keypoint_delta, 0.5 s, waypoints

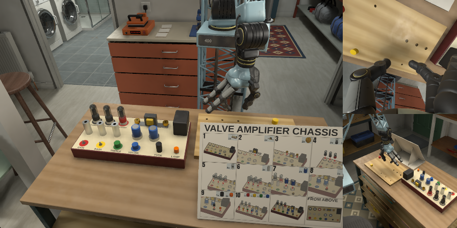R 234 554 762, -4 100 -1, -99 -4 -15, 47, tips 0 -36 176, 30 125 157, 0 34 178, -30 122 159. Base. Camera 708, -3 61 79, 100 5 0

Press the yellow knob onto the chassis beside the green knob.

R670531539494501500503501498t500500500i500500500m500500500r500503497 B500500500
